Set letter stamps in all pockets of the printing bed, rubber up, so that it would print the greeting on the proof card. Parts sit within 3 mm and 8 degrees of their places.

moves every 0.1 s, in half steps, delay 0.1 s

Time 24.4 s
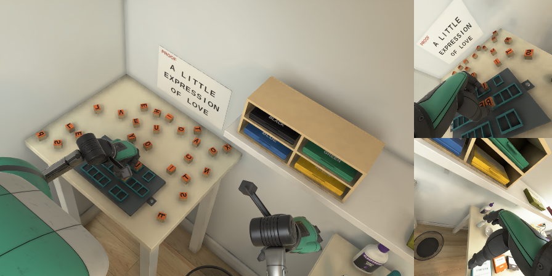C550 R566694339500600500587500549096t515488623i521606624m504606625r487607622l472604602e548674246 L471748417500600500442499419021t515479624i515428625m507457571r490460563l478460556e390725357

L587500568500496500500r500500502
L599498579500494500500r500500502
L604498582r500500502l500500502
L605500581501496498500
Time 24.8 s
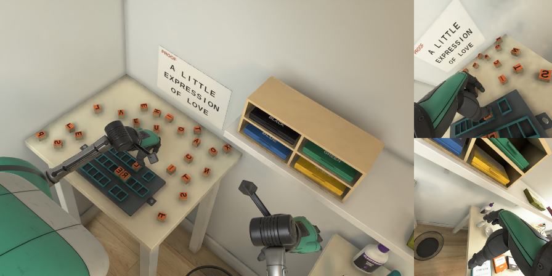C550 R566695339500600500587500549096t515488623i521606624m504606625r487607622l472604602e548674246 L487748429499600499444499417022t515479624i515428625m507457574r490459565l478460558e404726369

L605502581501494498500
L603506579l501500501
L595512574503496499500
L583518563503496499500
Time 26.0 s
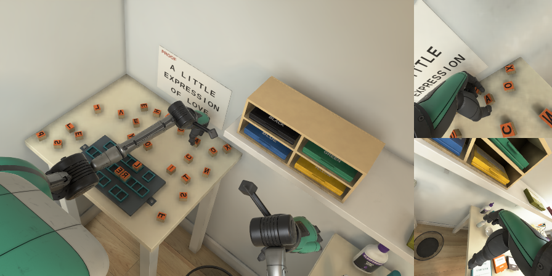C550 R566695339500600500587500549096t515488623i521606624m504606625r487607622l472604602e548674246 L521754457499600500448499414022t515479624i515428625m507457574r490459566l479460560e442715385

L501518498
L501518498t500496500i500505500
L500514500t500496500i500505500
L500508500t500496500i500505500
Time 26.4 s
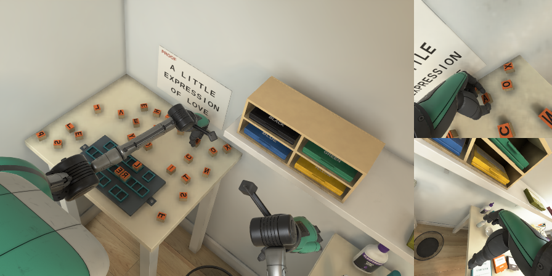C550 R566695339500600500587500549096t515488623i521606624m504606625r487607622l472604602e548674246 L522757457499600500448499414014t515473624i515433625m507457574r490459566l479460560e442716384

Lt500496500i500505500
Lt500498499i500502499
Lt501493498i501507498m499500499r500500498l500500498
Lt501488497i502513496m500500497r500500497
L500494500t501486496i502514496l501500497
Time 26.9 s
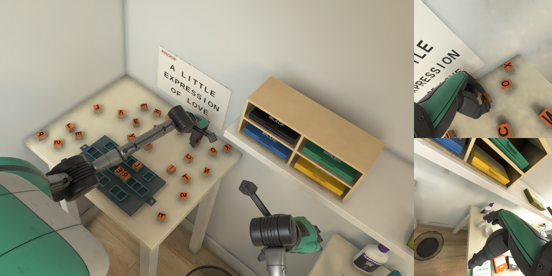C550 R566695339500600500587500549096t515488623i521606624m504606625r487607622l472604602e548674246 L522758457499600500448499414010t515471624i515436625m506456573r490459565l479460559e442716384

L500486500t501486496m500500497r500500497
L500474500m500500497r500500497l501500498
L498466499m500500497r500500497l500500498
L490462490m500500497r500500497l500500498
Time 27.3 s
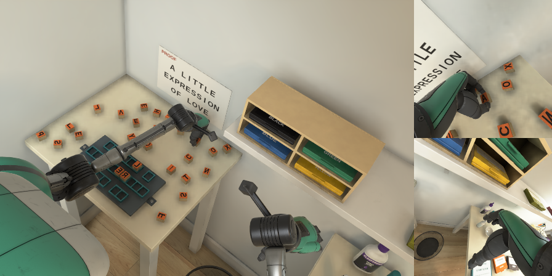C550 R566695339500600500587500549096t515488623i521606624m504606625r487607622l472604602e548674246 L522755457499600500448499414009t515471624i515437625m507456569r490460562l479460556e442715385

L479466478
L459470458498502499500i502514496m500500497r500500497l500499498
L443476437498506499500
L426486421500506500500
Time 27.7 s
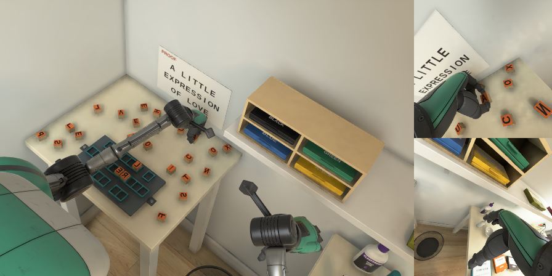C550 R566695339500600500587500549096t515488623i521606624m504606625r487607622l472604602e548674246 L516748451500600500448499415009t515471624i515437625m507456566r490460559l479460554e432720383

L416494410499508502500m500499498r499499498l500499498
L411500403499508502500
L412502405499508502500
L419506413497506501500m500500499r500498499
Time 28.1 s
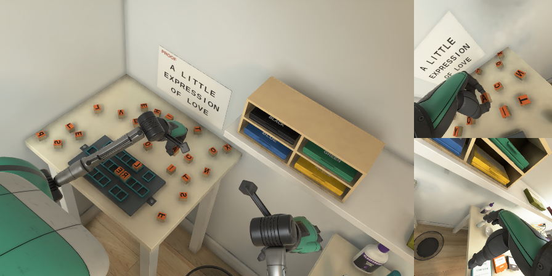C550 R566695339500600500587500549096t515488623i521606624m504606625r487607622l472604602e548674246 L499747432500600500443500418009t515471624i515437625m507455564r490459557l478459551e412726373

L431508427497506501500
L449518446
L469526467499504502500
L487520484
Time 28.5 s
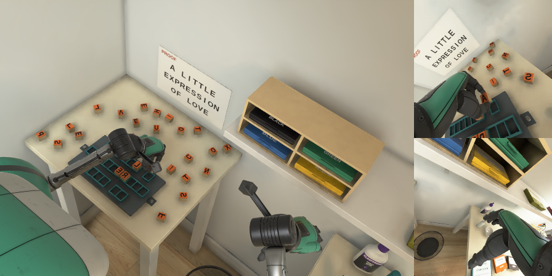C550 R566694339500600500587500549096t515488623i521606624m504606625r487607622l472604602e548674246 L486749419500600500440500420009t515471624i515437625m507455563r490457556l478459551e399727363

L496508495
hold
hold
hold
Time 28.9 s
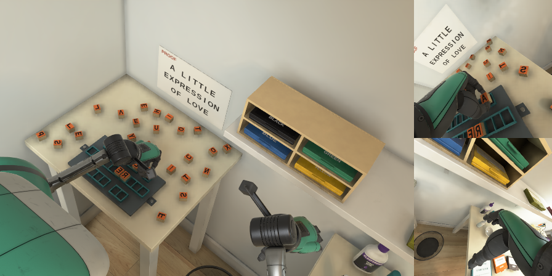C550 R566695339500600500587500549096t515488623i521606624m504606625r487607622l472604602e548674246 L485751418499600500440499420009t515471624i515437625m507455563r490457556l478459551e398727362

L500504500500498500500
L500508500
L500510500
L500508500
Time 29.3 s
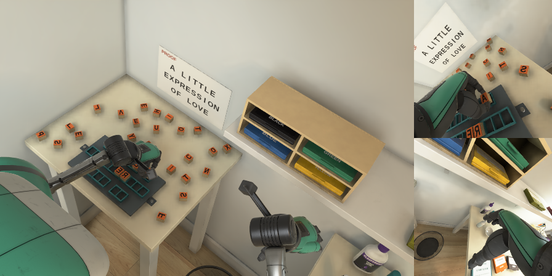C550 R566695339500600500587500549096t515488623i521606624m504606625r487607622l472604602e548674246 L485752418499600500440499420009t515471624i515437625m507455563r490457556l478459551e398727362

L500508500
L500510500
L500510500
L500508500
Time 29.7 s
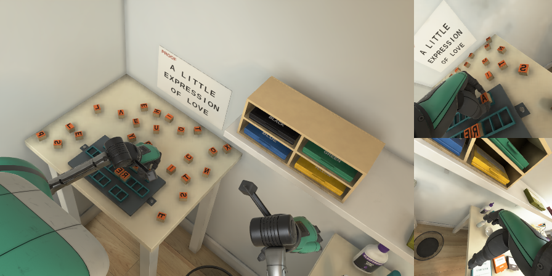C550 R566695339500600500587500549096t515488623i521606624m504606625r487607622l472604602e548674246 L485754418499600500440499420009t515471624i515437625m507455563r490457556l478459551e398728361

L500504500
L498502499
hold
hold
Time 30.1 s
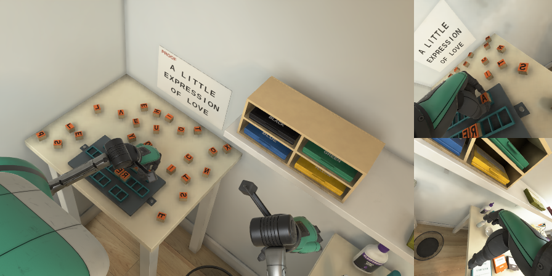C550 R566695339500600500587500549096t515488623i521606624m504606625r487607622l472604602e548674246 L485755418499600500440499420009t515471624i515437625m507455563r490457556l478459551e397728361

L500500500t501490498i502511497
L500502500t500497499i500504499
Lt500501500i500499500
L500500500t500501500i500498500
L500494500t500501500i500497500
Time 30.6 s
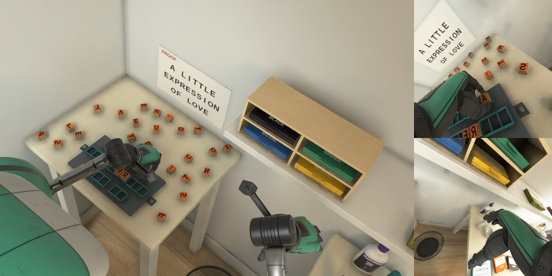C550 R566694339500600500587500549096t515488623i521606624m504606625r487607622l472604602e548674246 L485755418499600500440499420012t515473624i515436625m507455563r490457556l478459551e397728361

L500488500t500502500i500497500
L500478500t500505500i500494500m500500502r500501501l500501501e500496514
L502472501t500505500i500494500m500501506r500503503l500501504
L513476506r500502506l500501503
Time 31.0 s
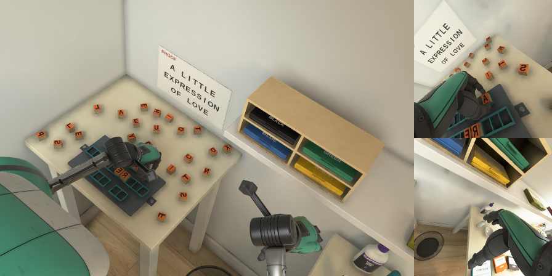C550 R566695339500600500587500549096t515488623i521606624m504606625r487607622l472604602e548675246 L485752418499600500440499420017t515476624i515431625m507455564r490458557l478459552e398727363

L530484516m499500506l501501506
L558500532m499500506r500500503
L579512544r500500502l501501504
L571520538m500500502r500500502l500500502
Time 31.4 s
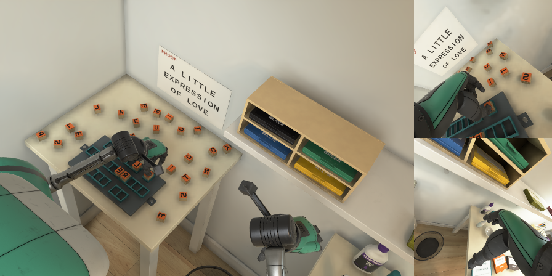C550 R566694339500600500587500549096t515488623i521606624m504606625r487607622l472604602e548675246 L491750421499600499440499420021t515478624i515428625m506456571r490460562l479460557e404727367

L546520524m500500501r500500502
L522514510r500500502l500500501
Lm500500501r500500502
hold
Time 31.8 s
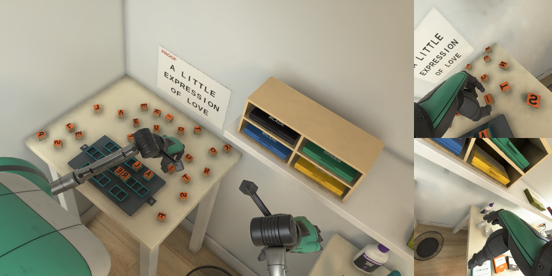C550 R566695339500600500587500549096t515488623i521606624m504606625r487607622l472604602e548675246 L502754427499600499440499420021t515478624i515427625m506457573r490460564l478461559e414727372

hold
L500506500t501498500i500503500
L498512499t501496500i500505500
L498516499i500505500
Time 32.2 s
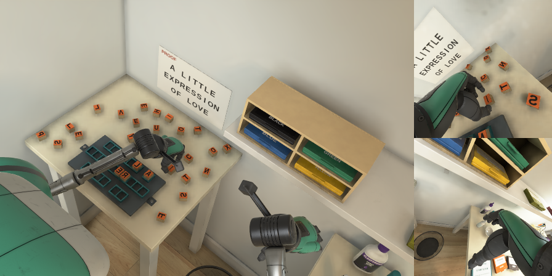C550 R566695339500600500587500549096t515488623i521606624m504606625r487607622l472604602e548675246 L502754427499600500440499420021t515478624i515428625m506457574r490460566l478461560e414727372

L498516499t500496500i500505500
L500512500t500497500i500505500
L500508500t500497500i500505500
Lt500497500i500506500
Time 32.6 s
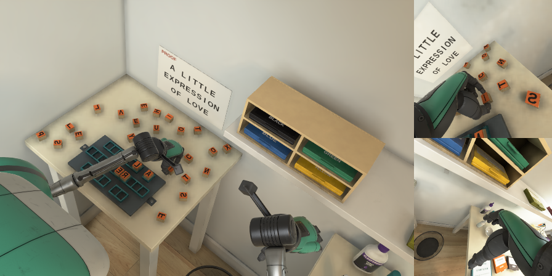C550 R566695339500600500587500549096t515488623i521606624m504606625r487607622l472604602e548675246 L502757427499600500440499420012t515473624i516435626m506457574r490460566l478461560e413728371

Lt500501500i500504500
Lt500496499i501506498l500500499
Lt500490497i501510496m500500497r500500497l501500497
L500494500t501484496i502513495
